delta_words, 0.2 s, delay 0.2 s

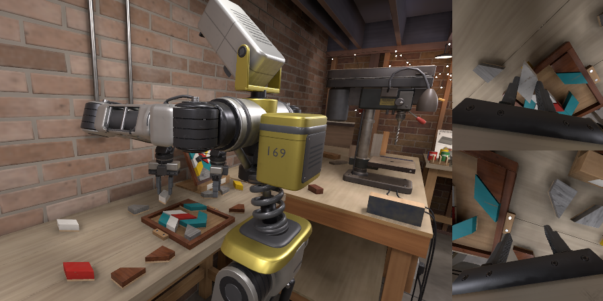R -24 371 939, 0 100 0, 10 0 99, 67. L -227 353 870, 0 100 0, 100 0 -4, 33. Base. Camera 439, 1 20 98, 100 -4 0

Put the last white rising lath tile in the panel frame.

R right 9 down 5 away 37 ccw 5 L right 21 down 7 away 29 ccw 3 close 5 B500500500
